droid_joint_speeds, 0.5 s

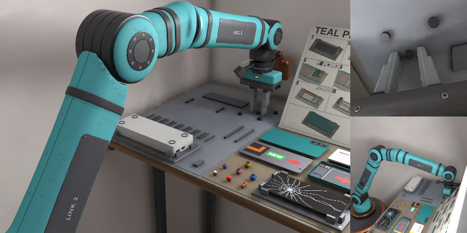R joints 34 29 74 0 76 2, 791 -490 820, 0 0 -100, 58 81 0, 26. Camera -405 -367 1337, 90 10 -41, 10 -100 -2

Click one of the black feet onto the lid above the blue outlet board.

[0.00, 0.00, 0.00, 0.00, 0.00, 0.00, 1.00]
